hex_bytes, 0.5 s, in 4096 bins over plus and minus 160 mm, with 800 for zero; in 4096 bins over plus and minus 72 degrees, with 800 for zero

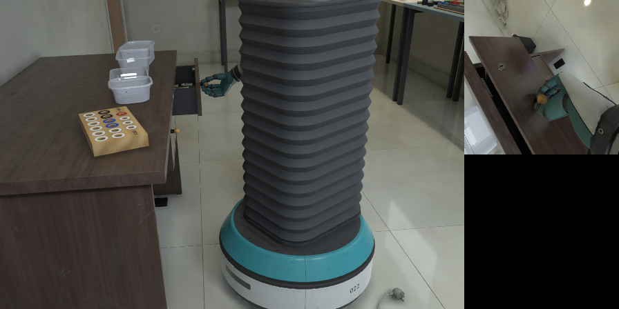R -134 506 1785, -100 -1 -9, -5 87 50, 8, tips 15 35 123, 22 59 125, 4 57 124, -12 54 122, -27 56 109. Base. Camera 1141, -1 42 91, 100 3 0

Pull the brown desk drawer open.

80980755C800800800FFF800800800800800800800800800800800800800800800800800800
